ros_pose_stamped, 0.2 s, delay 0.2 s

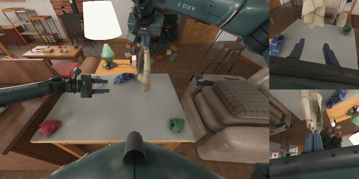R 556 -51 1160, 55 -15 -82, 26 97 -1, 2. L 497 151 959, 35 -88 -34, -93 -28 -22, 50. Base. Head 0 45. Camera 111 0 1320, 71 0 -71, 0 -100 0
right_pose: {position: {x: 0.5557, y: -0.0506, z: 1.1598}, orientation: {x: 0.122, y: 0.946, z: -0.041, w: 0.296}}
right_gripper: {position: 0.0023}
left_pose: {position: {x: 0.4967, y: 0.1514, z: 0.9586}, orientation: {x: 0.617, y: -0.537, z: 0.512, w: 0.264}}
left_gripper: {position: 0.0504}
base: {forward: 0.0000, left: 0.0000, turn_left: 0.000}
head: {pan: -0.001, tilt: 0.786}

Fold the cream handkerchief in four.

right_pose: {position: {x: 0.5556, y: -0.0506, z: 1.1599}, orientation: {x: 0.122, y: 0.946, z: -0.041, w: 0.296}}
right_gripper: {position: 0.0031}
left_pose: {position: {x: 0.5019, y: 0.1397, z: 0.9644}, orientation: {x: 0.654, y: -0.449, z: 0.541, w: 0.280}}
base: {forward: 0.0000, left: 0.0001, turn_left: 0.000}
